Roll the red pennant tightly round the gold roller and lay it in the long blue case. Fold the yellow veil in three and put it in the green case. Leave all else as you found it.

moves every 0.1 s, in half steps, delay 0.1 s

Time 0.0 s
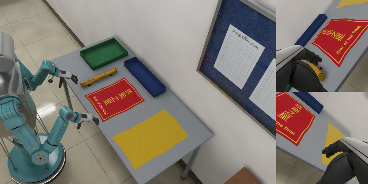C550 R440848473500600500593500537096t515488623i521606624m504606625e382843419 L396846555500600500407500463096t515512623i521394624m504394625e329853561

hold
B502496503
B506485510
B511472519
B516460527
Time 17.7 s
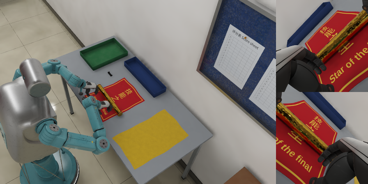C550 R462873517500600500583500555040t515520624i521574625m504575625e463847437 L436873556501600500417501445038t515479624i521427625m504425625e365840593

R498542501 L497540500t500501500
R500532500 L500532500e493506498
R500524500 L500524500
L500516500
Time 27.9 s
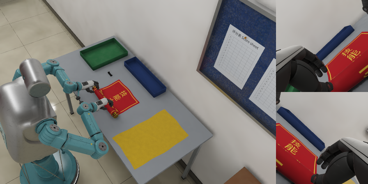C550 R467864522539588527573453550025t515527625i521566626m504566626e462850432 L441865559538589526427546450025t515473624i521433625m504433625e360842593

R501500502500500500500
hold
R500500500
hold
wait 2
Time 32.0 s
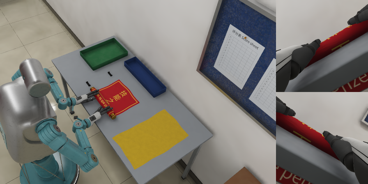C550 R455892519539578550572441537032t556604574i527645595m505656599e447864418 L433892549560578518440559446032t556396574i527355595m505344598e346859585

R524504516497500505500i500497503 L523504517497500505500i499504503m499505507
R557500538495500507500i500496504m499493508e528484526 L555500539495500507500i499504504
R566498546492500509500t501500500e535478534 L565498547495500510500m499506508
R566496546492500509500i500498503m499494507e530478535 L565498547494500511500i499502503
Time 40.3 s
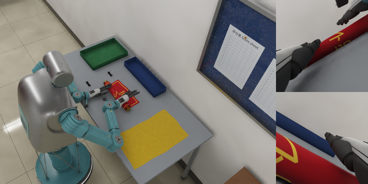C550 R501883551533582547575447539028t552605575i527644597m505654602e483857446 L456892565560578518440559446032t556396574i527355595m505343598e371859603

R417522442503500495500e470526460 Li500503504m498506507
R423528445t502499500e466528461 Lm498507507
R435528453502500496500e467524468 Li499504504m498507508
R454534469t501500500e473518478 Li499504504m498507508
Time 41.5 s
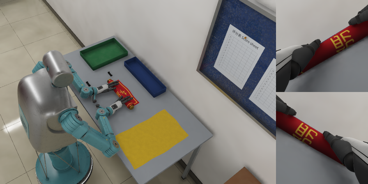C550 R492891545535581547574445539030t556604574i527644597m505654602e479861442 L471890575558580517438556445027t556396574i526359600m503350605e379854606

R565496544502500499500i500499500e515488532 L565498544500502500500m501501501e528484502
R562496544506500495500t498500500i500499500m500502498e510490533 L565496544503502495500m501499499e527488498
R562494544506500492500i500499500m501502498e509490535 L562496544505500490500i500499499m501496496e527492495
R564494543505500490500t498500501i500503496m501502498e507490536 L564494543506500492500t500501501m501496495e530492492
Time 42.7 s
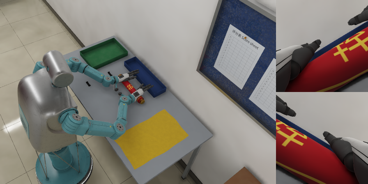C550 R531886571538578550572441537028t555604575i526641601m504653602e486850466 L509884601560578518440559446030t556397575i527357597m504346602e399844604

L481444493497500518500
R502504499t501500499 L473454487497500527500
L466458485496500532500
L463460485496502535500t501500500e506442522
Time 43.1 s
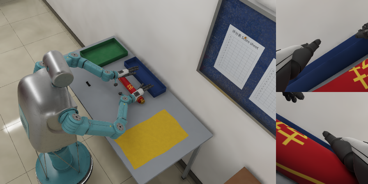C550 R531886571539578550571441537028t557603575i526641601m504653602e486850466 L505873600550585517433550445030t556396574i527357597m504346602e398836609

Rt499501500 L463462485495502536500
L463462485495502536500
L464464486495500534500t497499500
Rt500499500 L478478490497500521500t496499500
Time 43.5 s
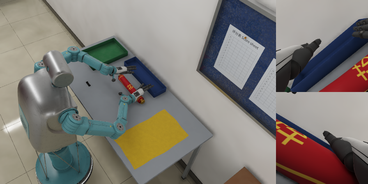C550 R531886571538578550572441537028t556604574i526641601m504653602e486850466 L496865597527595514422530445030t557396574i527357597m504346602e399824612

Rt499500500 L493492495t497499500
L500500500500500503500t502501500
Lt502501500
Ri500499500
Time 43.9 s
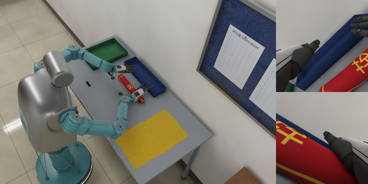C550 R531886571538578550572441537028t555604574i526641601m504653602e486850466 L493862595518598513420522445029t554395574i527357597m504346602e400821613

Ri501503496 Lt503502501i500501502m500501500
Lt519519511i498509510m500507506
Lt522548530i497518517m500521516
Lt501576544i496527521m500533519
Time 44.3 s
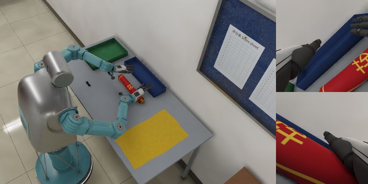C550 R531886571538578550572441537027t555604574i527640601m504653602e486850466 L493862595518598513420522445031t560400577i526358600m504349604e400821612

Ri500503496 Lt458592541i496527518m500535516
Rt501500501 Lt441574524i497521512m500525509
Ri500499500 Lt456546506m500515504
Ri500503496 Lt480521497
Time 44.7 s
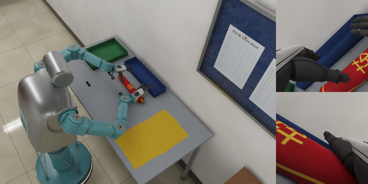C550 R531886571538578550572441537028t555604574i527641601m504653602e486850466 L493862595518598513420522445089t541491626i521389622m504386624e400821612

Rt501500500 Lt490508497
Rt500501500 L501504502t493494500i500505501m500507500
L501508502t495486501i500510501m500512500
L504514502498500501500i500511500
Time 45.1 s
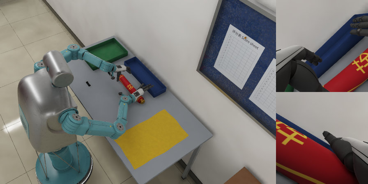C550 R531886571538578550572441537028t557603575i526641601m504653602e486850466 L493863596518598513420522445096t516508624i521399626m504396626e400821612

Rt498501500i500499500 L504514502t500491500m500511500
Rt499500500i500503496 L504514502t500495500i500507499m500510500
Rt501499500 L501514502t500497500m500505500
Rt501499500 L501516502498500501500m500504500
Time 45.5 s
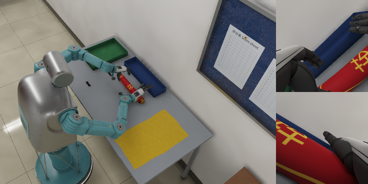C550 R531886571538578550572441537027t555604574i526639602m504653602e486850466 L493865596517598512420521444072t515496625i521409625m504409626e400822612

Rt501500500 L503518503m500501500
Ri500499500 L505524503t500494500i500505500m500503499
Ri501503496 L505532503t500499500i500502500m500501500
L504540505i501500500e503512495
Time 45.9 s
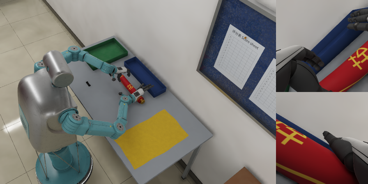C550 R531886571538578550572441537028t557603574i526640601m504653602e486850466 L494869596517598511419520444066t515493625i521413625m504412625e401824611

Rt499501500 L504544505
R499490498t500500499 L504536502t500497500i500505500m500505500
R497464497497500500500t501500500 Li500505500
R495444491493500504500t497501500i500499500 Li500505500m500505500
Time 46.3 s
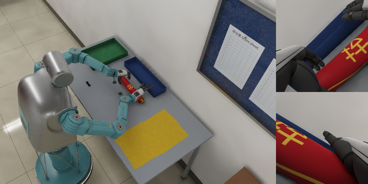C550 R531885571538578550572441537028t557604574i527641600m504653602e486850466 L495877597517598511419520444064t515492625i521414625m504414626e401828610

R487442485487500509500t494502501i500503496 Lt500496500i500505500m500505500
R482450479479500513500t497501500i500499500 Li500505500m500505500
R476456476472498514500t501500500i500504495 Lt500496500i500505500m500505500
R472460471469498516500t501500500e529446496 Lt500496500i500505500m500505500
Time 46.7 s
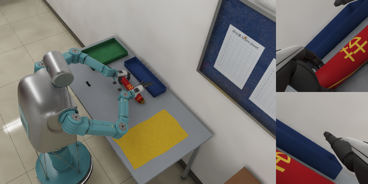C550 R528874568534584542575448542026t553605574i526639602m504653602e491843464 L495878597517598511419520444052t515488625i521422625m505421626e401828610

R471462470468498518500t502499500 Lt500496500i500505500m500505500
R472460471468498518500 Lt500496500i500505500m500505500
R472462471468498518500 Lt500496500i500505500m500505500
R477470477473500515500 Lt500495500i500505500m500505500
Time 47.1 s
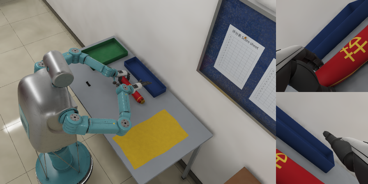C550 R522866561523595522579468553028t556604574i526640601m504653602e496833463 L495878597517598511419520444043t516484625i521427625m505426626e401828610

R488484489487500509500i501503496 Li500506500m500506500
Lt500499500i500506500m500506500
L500502500i500507499m500507499
Lt500493499i500504499m500503499
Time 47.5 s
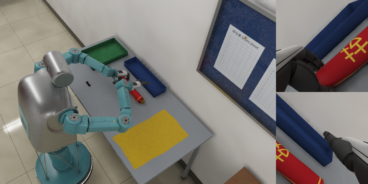C550 R519862557516598511580480556028t556604574i527640601m504653602e497828465 L495877597517598511419520444041t516486625i521430626m505430627e401828610

Ri500503496 Lt500486498i500507498m500504498
Lt500479496i499510497m500505497
Rt511492504i499499501m500498502 Lt501478496i499512497m500507497
Rt523467521i497487512m500487512
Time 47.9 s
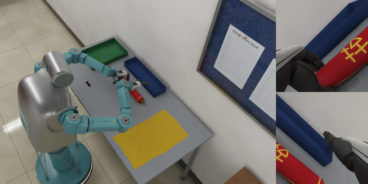C550 R519862558516598511581480556028t556604574i526640601m504653602e497828465 L495878597517598511419520444040t516485625i521431626m504430626e401828610

Rt514437538i496478517m500471519 Lm500507498
Rt481414546i496470519m500466519
Rt442412531m500467512
Rt445441514m500479505
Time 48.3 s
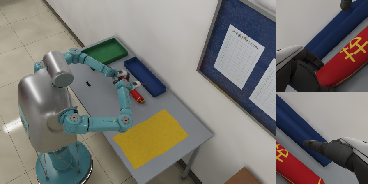C550 R519862558516598511581480556069t565535618i522615620m505622622e497828465 L495878597517598511419520444039t516485625i521431626m504430626e401828610

Rt467467500i499495502
Rt489487497
R500502500t494501499i500497501m499496500
R501506502t495510500i500492501m499491500
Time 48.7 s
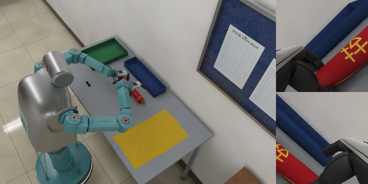C550 R519862558516598511581480556096t520489624i521606624m505607625e497829465 L495878597517598511419520444039t516485625i521431626m504430626e401828610

R501512502t496513501i500488501m500487500
R504514502t499513500i500487500m500487500
R504514502t500506500i500489500m500489500
R504514502t500505500i500495500m500495500
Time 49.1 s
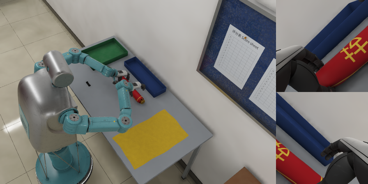C550 R519865558516598511581480556074t515503624i521592625m504593625e497830465 L495878597517598511419520444039t516485625i521431626m504430626e401828610

R503514503t500503500m500499500
R503516503t500501500i500499500m500498500
R503520503t500503500i500497500m500497500
R504528502t500505500i500495500m500495500
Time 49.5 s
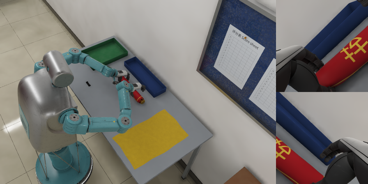C550 R520867558516598511581480556067t515506624i521589625m504589625e496831466 L495878597517598511419520444039t516485625i521431626m504430626e401828610

R505536503i500495500m500495500e496510501
R505542503t500505500i500495500m500495500e494512502
R505542503t500504500i500495500m500495500e494514502
R501526502t500504500i500495500m500495500
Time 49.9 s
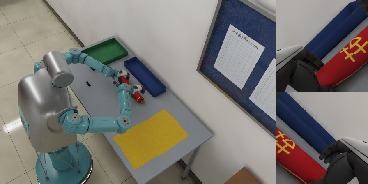C550 R521874559516598511581480556057t515511624i521583625m504583625e495833466 L495878597517598511419520444039t516485625i521431626m504430626e401828610

Rt500504500i500495500m500495500
R500500500t500504500i500495500m500495500
Rt500504500i500495500m500496500
Rt500504500i500495500m500496500
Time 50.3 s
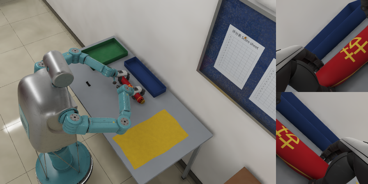C550 R521878559516598511581480556047t515515624i521577625m504577625e495835466 L495878597517598511419520444039t516485625i521431626m504430626e401828610

Rt500504500i500495500m500496500
Rt500504500i500495500m500496500
Rt500505500i500495500m500495500
Rt500502500i500494500
Rt500501500i500494500m500495500
Ri500493500m500494500
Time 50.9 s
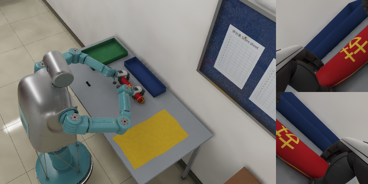C550 R521878559516598511581480556041t515516625i521572626m504573626e495835466 L495878597517598511419520444039t516485625i521431626m504430626e401828610

Ri500492499
Rt500502499i500491499m500494499
Ri500496499m500493499
Rm500493499
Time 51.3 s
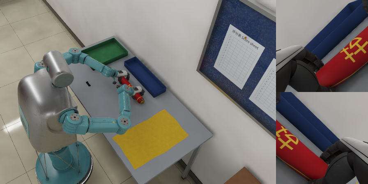C550 R521877559516598511581480556041t516513625i521568626m504569626e495834466 L495878597517598511419520444039t515485625i521431626m504430626e401828610

Rt499503500
Rt499508500i500493499m500497499
R500478503t500514499i500490498m500496498 L501476504
R504446507t500521497i500486496m500494497 L504444507
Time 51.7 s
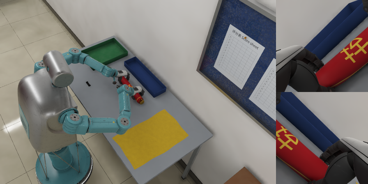C550 R521877559516598511581480556040t516511624i521567626m504567626e495835466 L495878597517598511419520445039t515485625i521431626m504430626e401828610

R507428520t500521497 L507428520500498500500
R509432535 L509434535
R512446556500498500500 L510446555e496464511
R514456570m500493498 L511456570500498500500e492466512
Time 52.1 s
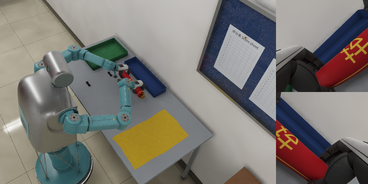C550 R523863566516598511580481556040t516512624i521566626m504567626e495827474 L497863604516598511420520444039t514485625i521431626m504430626e401820613

R509472556 L508472554
R504488526 L504488526
hold
hold
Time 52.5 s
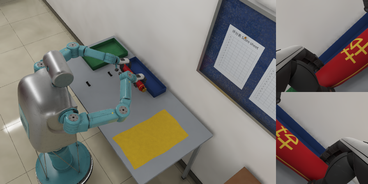C550 R525859574516598511580481556040t516512624i521566626m504567626e493824481 L498859611516598511420520443039t514485625i521431626m504430626e400818614

hold
hold
R500500500
L499500498
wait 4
B502500500
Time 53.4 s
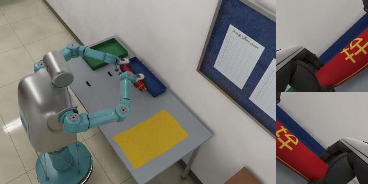C550 R525859574516598511580480556040t516512624i521566626m504567626e493824481 L498859611517598512420520443039t515485625i521431626m504430626e400818614

B504501500
B505501500
L500502500 B506501500
B507501500
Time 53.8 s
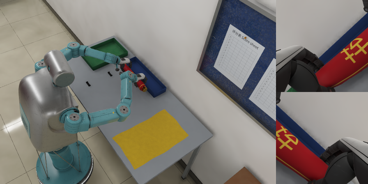C550 R526859575516598511580480556040t516512624i521566626m504567626e494824482 L499859612517598512420520443039t515485625i521431626m504430626e401818615

B508501500
B509501500
B510502500
B510502500
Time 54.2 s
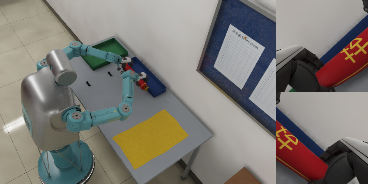C550 R529859577516598511580480556040t516512624i521566626m504567626e496824484 L502859615517598512420520443039t515485625i521431626m504430626e403818617

B510501500
B510501500
B509502500
B508502500
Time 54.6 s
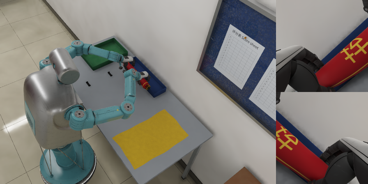C550 R532859580516598512580480556040t516512624i521566626m504567626e500824487 L505859618517598512420520443039t515485625i521431626m504430626e407818620

B507501501
B506500501
B504500500
B502501499
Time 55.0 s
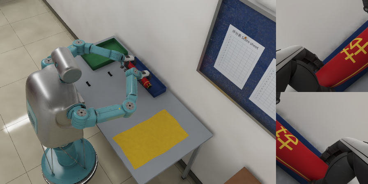C550 R534859583516598511580480557040t516512624i521566626m504567626e502824490 L507859620516598512420520443039t515485625i521431626m504430626e409818622

hold
B502500500
B504500501
B506501500
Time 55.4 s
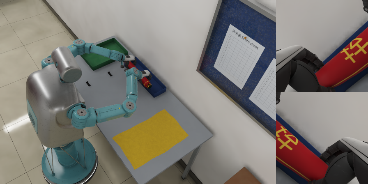C550 R535859583516598512580480556040t516512624i521566626m504567626e503824490 L508859620517598512420520443039t515485625i521431626m504430626e410818623

B508501500
B508501500
B508501500
B506501500
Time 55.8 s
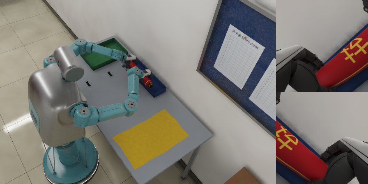C550 R537859585516598511580480557040t516512624i521566626m504567626e505824492 L510859623516598512420520443039t515485625i521431626m504430626e412818625

B503501500
hold
hold
hold
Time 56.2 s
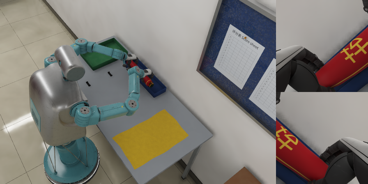C550 R538859586516598511580480557040t516512624i521566626m504567626e506824494 L511859624517598512420520443039t515485625i521431626m504430626e413818626

hold
R523504517 L523502517
R547508533 L547506533
R551516538 L551516538
R541524528 L542524530
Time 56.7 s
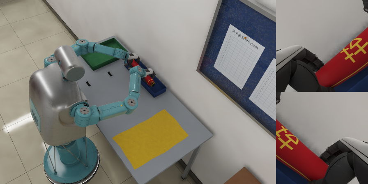C550 R544861590516598511580481557040t516512624i521566626m504567626e503823500 L517860628516598511420520443040t514485625i521431626m504430626e418818622

R526534517 L526536517500500500500
R514544509 L514544509
R505548503 L504548505
R500546500 L500544500
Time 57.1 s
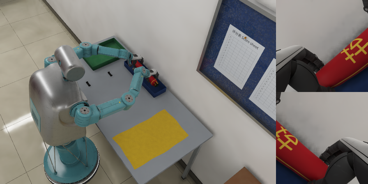C550 R549867594516598511580481557040t516512624i521566626m504567626e500824504 L522867631516598511420519443039t515485625i521431626m504430626e422821619

R497540497 L497540497e499514496
R496534498 L496534498t502480497i500511497
R497520500t500516498i499493497m500498498 L497520500t501485498i500506499m500503499
Rt499508499i500505499m500507499 Lt501495499i500496499m500496499
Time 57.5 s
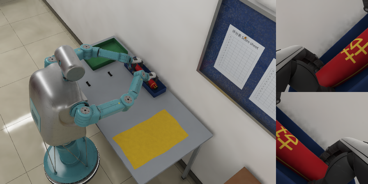C550 R549876594516598511580480556040t516512624i521566626m504567626e498828505 L522876631516598512420520444040t515485625i521431626m504430626e422825618

Rt499502500i500513500m500513500 Lt500501500i500490500m500491500
Ri500513500m500512500 Lt500503500i500489500m500490500
Ri500511500m500508500 Lt500504500i500491500m500492500
Rt500499500i500504500 Li500496500m500497500
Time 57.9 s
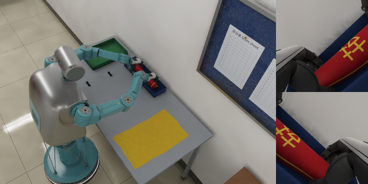C550 R548877594516598512580480557048t515514624i521577626m504578626e498829505 L522877631516598511420520443048t515485624i521422625m504422626e422825618

Ri500500499 Lt500501500i500500499
Ri500498500m501501500 L500500500i500501500
Rm501500500 Li500501500
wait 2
R500468500 L500470500
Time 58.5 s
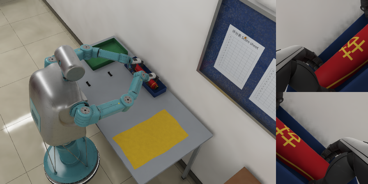C550 R548877594516598512580480557052t515514624i521580626m505581625e498829505 L522877631516598511420520443053t515487624i521419625m504419626e422825618

R500440497 L499440498
R501432486498500501500e524466482 L499432490498500501500
R502446472495500507500t500503500i500497500m499497500 L499446480495502507500t500497500i500503500m500503500
R509462455492502512500t500505500i500495500m499495500 L503462470492504512500t500495500i500505500m500505500
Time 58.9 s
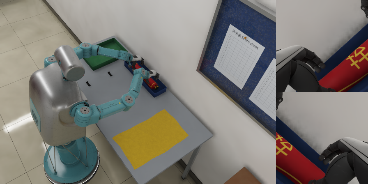C550 R548867592516598511580481557052t515514624i521580626m505581625e501825502 L521867630516598511420519443053t515487624i521420625m504419626e421821619

R512476441489504515500i500495500m500495500 L508474461490504516500i500505500m500506500
R518486429486504517500t500502500i500499500m500499500 L513486454489504518500t500499500i500501500m500501500
R521494426487504519500t500507499i500496499m500498499 L513494454487504519500t501496500i500503500m500502500
R515498453491504514500t500501500i500498500m500499500 L508498469491502514500t500499500i500502500
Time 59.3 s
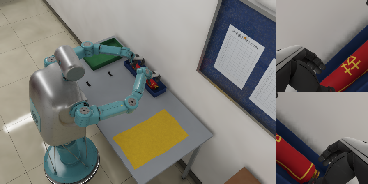C550 R550861581506600504583493556043t515518624i521575626m504576625e506821495 L522861622506600504417507445044t515483625i521424625m504424626e426816616

R505500482t500506499i500494499m500497499 Lt500497500m500502500
R500500500498500501500t500498500i500501500m500499500 L500502500t501491498i500506499m500504499
Lt500499500i500499500m500501500
Rt500497501 Li500499500
